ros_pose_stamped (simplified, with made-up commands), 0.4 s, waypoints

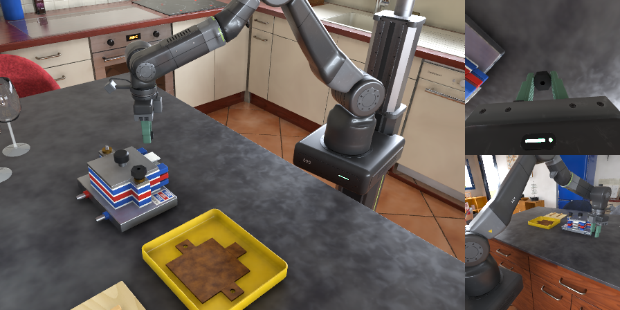R 548 -383 57, 0 0 -100, -70 -72 0, 28. Base. Camera 1164 431 628, -66 -54 -53, -65 76 4
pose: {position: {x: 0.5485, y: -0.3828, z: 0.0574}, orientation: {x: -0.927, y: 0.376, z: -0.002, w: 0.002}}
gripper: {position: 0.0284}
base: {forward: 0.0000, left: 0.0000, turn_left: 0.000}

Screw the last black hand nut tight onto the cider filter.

pose: {position: {x: 0.5598, y: -0.3799, z: 0.1563}, orientation: {x: -0.964, y: 0.266, z: 0.001, w: 0.000}}
gripper: {position: 0.0006}
base: {forward: -0.0001, left: -0.0001, turn_left: 0.000}
